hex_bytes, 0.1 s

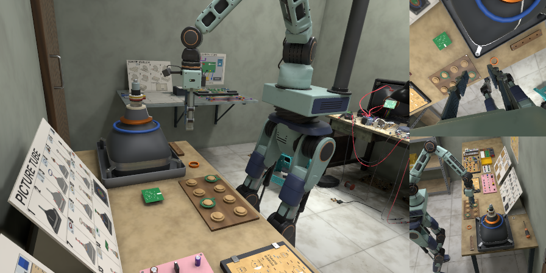R -41 270 892, 0 100 0, -17 0 99, 55. Base. Camera 480, 2 34 94, 100 -6 0

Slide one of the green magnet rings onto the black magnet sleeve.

75E7A48F08028058BE990800800800
